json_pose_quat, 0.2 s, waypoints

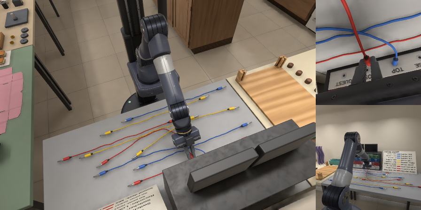R 668 -12 48, 57 3 -82, -4 100 0, 13. Base. Camera 927 -212 886, -56 16 -82, 36 93 -6
{"arm": {"position": [0.668, -0.012, 0.048], "rotation": [0.301, -0.019, 0.953, 0.008], "gripper": 0.013}, "base": [0.000, 0.000, 0.000]}

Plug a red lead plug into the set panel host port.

{"arm": {"position": [0.673, -0.014, 0.042], "rotation": [0.301, 0.006, 0.954, 0.000], "gripper": 0.000}}
